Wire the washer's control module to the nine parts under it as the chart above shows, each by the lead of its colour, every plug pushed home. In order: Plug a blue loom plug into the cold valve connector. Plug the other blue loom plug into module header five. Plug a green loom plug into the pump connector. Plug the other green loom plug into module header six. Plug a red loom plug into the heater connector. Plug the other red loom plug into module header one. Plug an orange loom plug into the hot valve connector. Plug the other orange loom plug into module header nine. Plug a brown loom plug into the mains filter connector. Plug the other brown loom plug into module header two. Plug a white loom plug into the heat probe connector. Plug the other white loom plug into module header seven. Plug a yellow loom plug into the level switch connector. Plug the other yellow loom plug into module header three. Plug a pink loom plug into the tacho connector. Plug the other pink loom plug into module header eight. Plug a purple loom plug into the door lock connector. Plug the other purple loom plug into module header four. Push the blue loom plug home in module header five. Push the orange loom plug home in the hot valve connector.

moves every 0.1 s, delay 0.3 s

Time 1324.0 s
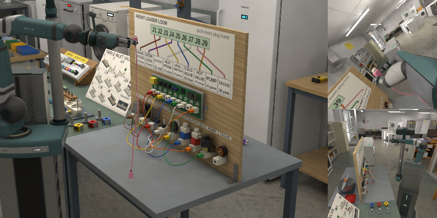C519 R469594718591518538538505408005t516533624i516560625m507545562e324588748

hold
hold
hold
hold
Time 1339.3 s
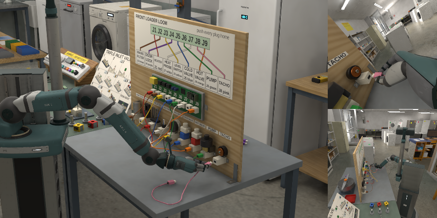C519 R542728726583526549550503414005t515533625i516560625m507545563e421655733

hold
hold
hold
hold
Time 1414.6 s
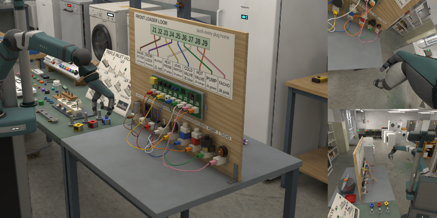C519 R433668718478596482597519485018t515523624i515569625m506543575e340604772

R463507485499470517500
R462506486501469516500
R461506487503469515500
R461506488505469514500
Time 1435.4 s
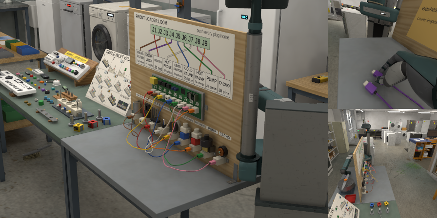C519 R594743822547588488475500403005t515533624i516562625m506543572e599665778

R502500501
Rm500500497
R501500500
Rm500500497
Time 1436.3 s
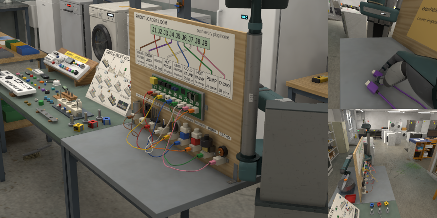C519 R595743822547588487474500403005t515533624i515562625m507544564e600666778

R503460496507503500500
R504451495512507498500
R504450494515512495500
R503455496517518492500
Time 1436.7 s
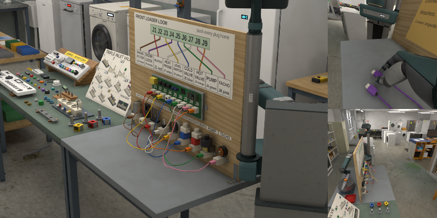C519 R595738822547588488474501403004t515534624i516562625m507545563e600658777

R501462499518523490500
R499467501517526489500
R499468501516527490500
R500469501515528492500
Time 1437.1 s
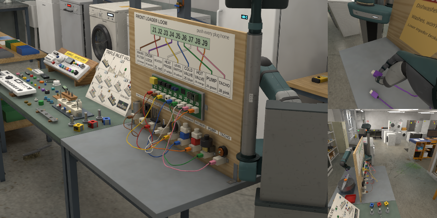C519 R596716820552585499459525412004t515534624i517562625m507545563e603632769

R501468501515528493500
R501469501514528495500
R501469501514529496500
R501469502514530497500t504515496
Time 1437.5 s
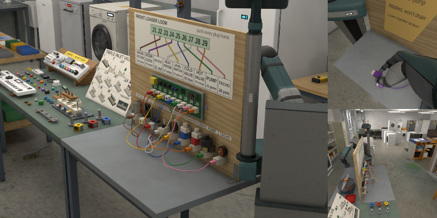C519 R596701820564577496435551444004t514534624i517562625m507545563e606619761

R501468503514530499500
R500468503514529500500
R500468503514529502500
R501468504515529503500
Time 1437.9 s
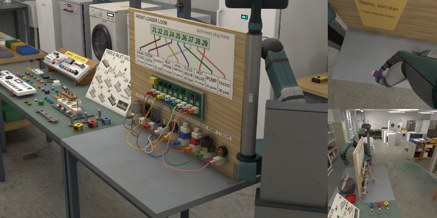C519 R596688820565574483424564489004t514534624i517562625m507545563e609610753

R501468504514529505500
R501468504514529506500
R501468504514529508500
R502467504514528509500
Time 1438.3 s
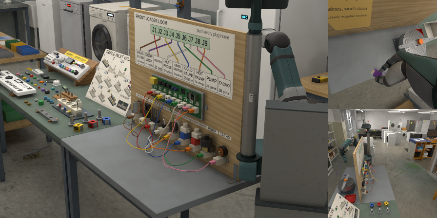C519 R596675822556579474427562530004t515534624i517562625m507545563e614601744

R502468504513528510500
R502468503513528512500
R502468503513527513500
R502468502513526514500
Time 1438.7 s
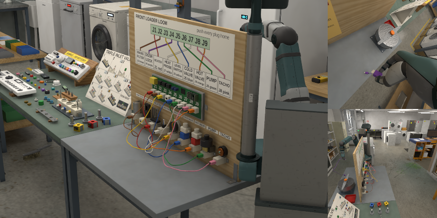C519 R596660824533590473448541574004t515534624i517562625m507545563e618595732

R502468503513526516500
R502467503513525517500
R503465502513523519500
R503464502513522520500
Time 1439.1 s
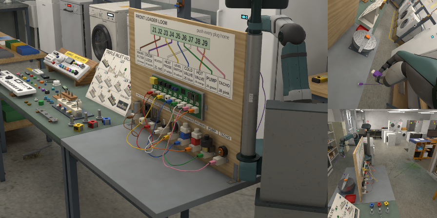C519 R595646825505599484478517596004t515534624i517562625m507545563e621590720

R503464503513521521500
R503463504514520522500
R503462504514518524500
R502462503514516525500
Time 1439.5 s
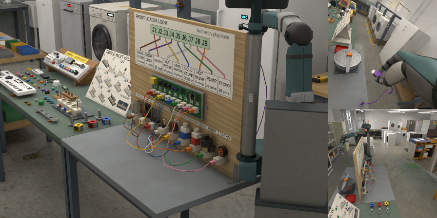C519 R595631827475597507512496599004t515534624i517562625m507545563e624587708

R502462504514515526500
R502462505514513527500
R502464504514511526500t504515495
R501470503512508523500
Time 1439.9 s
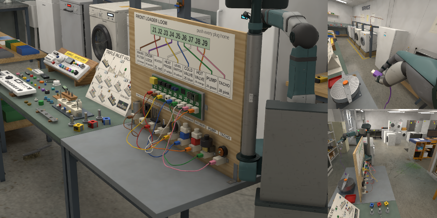C519 R595614830450579537543485589004t515534624i517562625m507545563e626586697

R501477503509505519500
R501487503505503511500
R501496501
hold
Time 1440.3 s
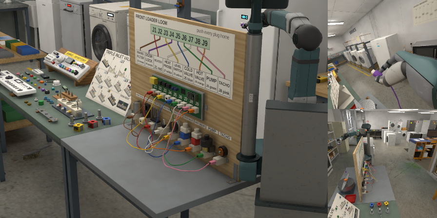C519 R595598833434547559562488578004t516534624i517562625m507545563e627587691

hold
hold
hold
hold
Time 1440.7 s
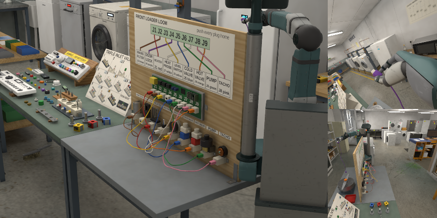C519 R595594833432537563565491576004t517534624i517562625m507545563e627587691

R500501500
hold
hold
hold
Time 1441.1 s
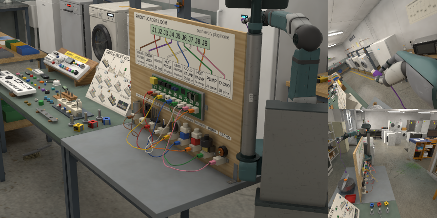C519 R595594833432537563565491576004t517534624i517562625m507545563e627587691

hold
hold
hold
hold
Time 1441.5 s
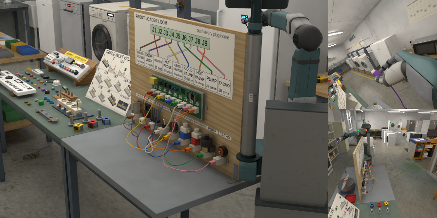C519 R595594833432537563565491576004t517534624i517562625m507545563e627587691

hold
hold
hold
hold
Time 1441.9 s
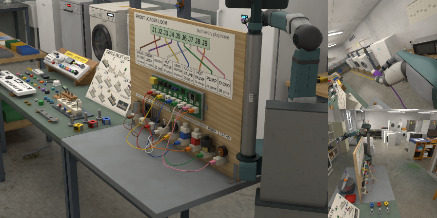C519 R595594833432537563565491576004t517534624i517562625m507545563e627587691

Rt501515495
hold
B497500497
B493500493
R500499499 B489500489
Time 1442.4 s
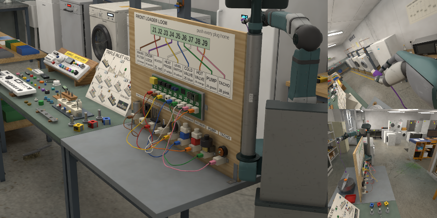C519 R595594833432537563565491576004t517534624i517562625m507545563e627587691

B486500487
B482500484
B479500480
B476501476
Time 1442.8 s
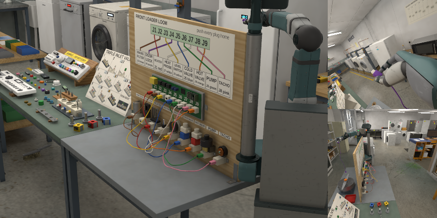C519 R597594831433537564566491574004t516534624i517562625m507545563e627587688

R501500499 B472501473
B469501471
R500499499 B466501469
B463501465
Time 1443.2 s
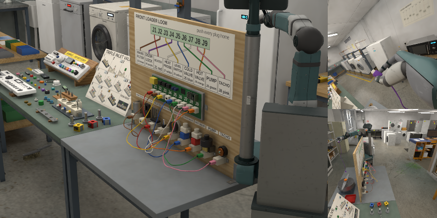C519 R602594825436537567570491571004t516534624i517562625m507545563e625587680

B459501462
B456502459
B454502456
B451502454
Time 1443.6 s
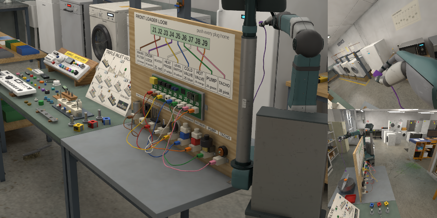C519 R613594811444537574577491563004t516534624i517562625m507545563e620587665

R501500500 B448502452
B446503449
B443503446
B441503446
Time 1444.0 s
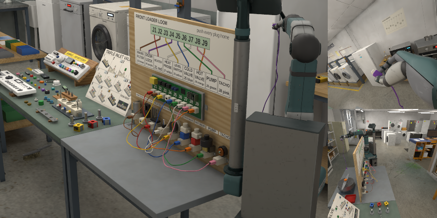C519 R624594792454537580585491553004t516534624i517562625m507545563e612587647

B439503444
B437504441
B435504439
B433504438
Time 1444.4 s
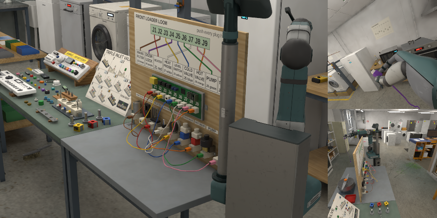C519 R635594767468537587592491538004t516534624i517562625m507545563e599587625

B431504437
B429505434
B428505433
B428505434
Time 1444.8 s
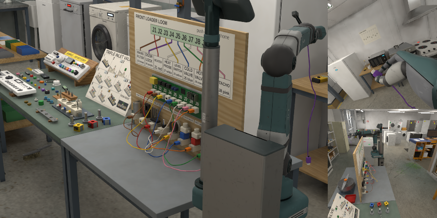C519 R641594736484537591597491520004t516534624i517562625m507545563e579587604

B427505433
B426505431
B425505430
B424506430
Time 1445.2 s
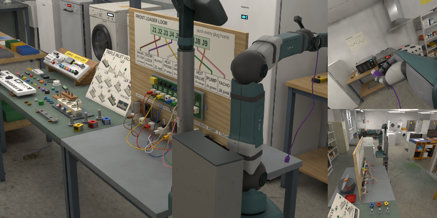C519 R641594702504537593600491500004t516534624i517562625m507545563e554587585

R500500500 B424506430
B424506431
B424505431
B424506431
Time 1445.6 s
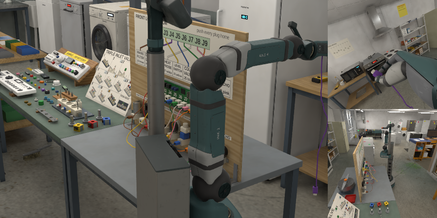C519 R634594666524537590597491478004t516534624i517562625m507545563e523587571

Rt503515495i501484495 B425506430
B426505432
B426505435
B427505434
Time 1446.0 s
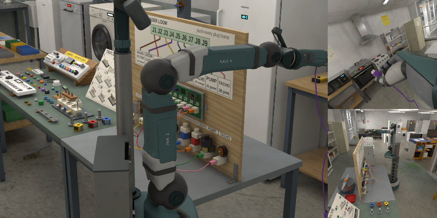C519 R619594633543537582590491458004t516534624i517562625m507545563e490587564

B427505434
B429505436
B430505438
B432504440
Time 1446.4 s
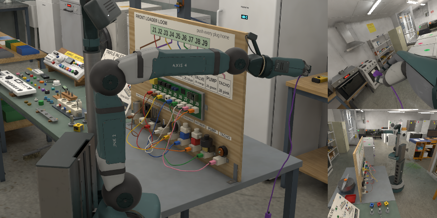C519 R597594604559537571579491439004t516534624i515562626m507545563e457587564

B433504442
B435504442
B437504444
B440503447
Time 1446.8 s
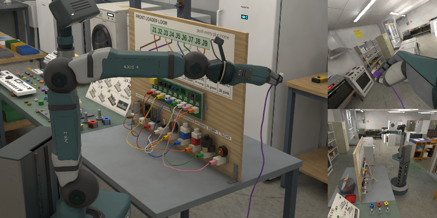C519 R575594584571537560567491426004t517534624i515562626m507545563e426587571

B441503449
B443503451
B446502453
B449502456
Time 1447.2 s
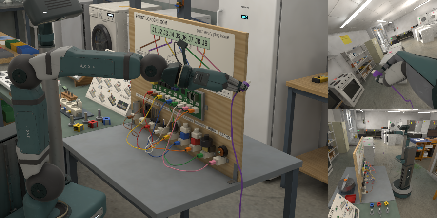C519 R545594566582537544550491414004t516534624i515562626m507545563e400587583

Rt501515495i503484494 B451502456
R500500500 B453502459
B456501463
B460501465
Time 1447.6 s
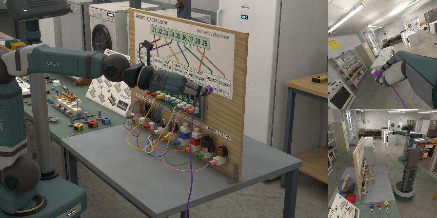C519 R523594558587537532538491408004t517534624i515562626m507545563e379587596

B463501467
B466501470
R500500500 B469501473
B473500476
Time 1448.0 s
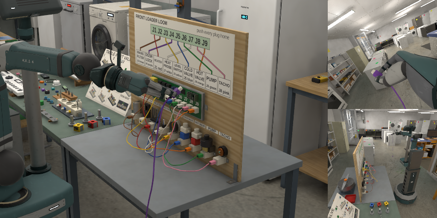C519 R499594554591537519524491403004t516534624i516562625m507545563e365587610

B476500480
B479500481
B482500483
R500500500 B486500487
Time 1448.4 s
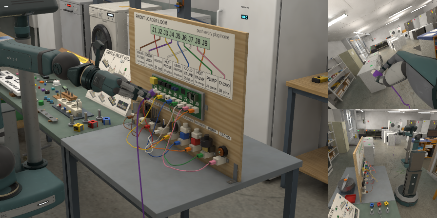C519 R484594552592537511515491402004t516534624i516562625m507545563e355587620

R501500500 B490500489
B493500491
hold
hold
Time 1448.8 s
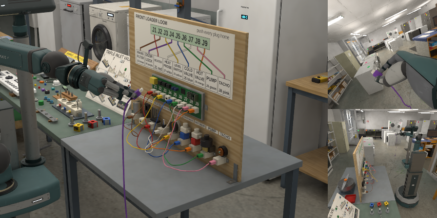C519 R476594553593537506511491401004t516534624i516562625m507545563e350587626

hold
hold
hold
hold
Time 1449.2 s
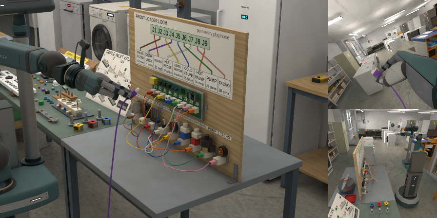C519 R474594552593537505510491401004t516534624i516562625m507545563e349587628

hold
hold
hold
hold
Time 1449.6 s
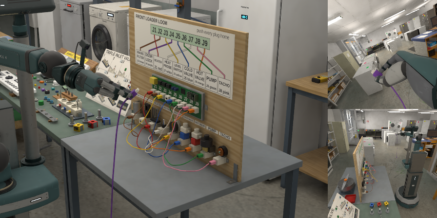C519 R474594552593537505509491401004t516534624i516562625m507545563e349587628

hold
hold
hold
hold
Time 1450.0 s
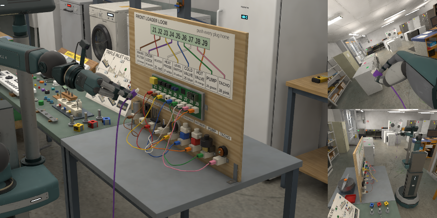C519 R474594552593537505509491401004t516534624i516562625m507545563e349587628

hold
hold
hold
hold
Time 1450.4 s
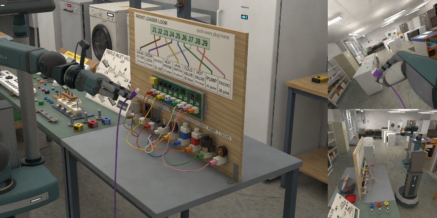C519 R474594552593537505509491401004t516534624i516562625m507545563e349587628

hold
hold
hold
hold
